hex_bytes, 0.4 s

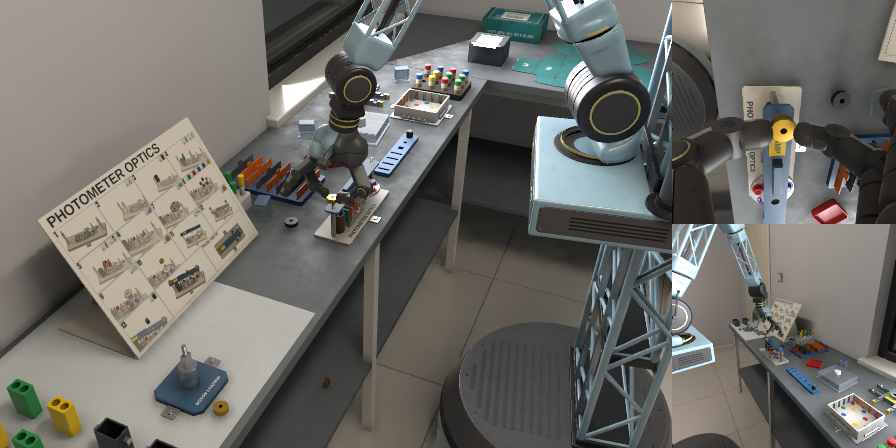R -19 774 1199, -14 99 5, -90 -15 42, 17, tips 0 -22 158, 30 96 176, 0 19 160, -30 95 176. Base. Camera 888, -1 58 82, 100 1 0

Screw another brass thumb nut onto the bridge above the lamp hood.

8037F383780B819805FC2800800800800800800800800800800800800800800800
